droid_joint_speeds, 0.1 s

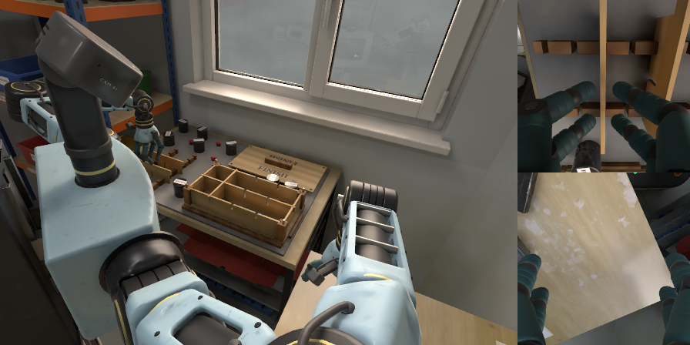R joints -4 122 13 126 -59 78 127, 363 -304 207, 0 0 -100, 0 100 0, 112, tips 19 -66 131, 19 66 131, -19 66 131, -19 -66 131. L joints 69 123 -79 120 -84 78 28, 254 523 99, 0 0 -100, 87 50 0, 15, tips 19 16 131, 19 -15 131, -19 -16 131, -19 15 131. Torso joints 641. Base. Camera 35 -483 700, 49 67 -56, 83 -55 6

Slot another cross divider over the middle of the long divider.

[0.00, 0.00, 0.00, 0.00, 0.00, 0.00, 0.00, 0.00, 0.000, 0.000, 0.000, 0.000, 0.000, 0.000, 0.000, 0.000, 0.000, 0.000, 0.000, 0.000, -0.07, -0.06, -0.18, -0.02, -0.11, -0.23, 0.03, 0.87, 0.000, 0.000, 0.000, 0.000, 0.000, 0.000, 0.000, 0.000, 0.000, 0.000, 0.000, 0.000, 0.000, 0.000, 0.000, 0.00]
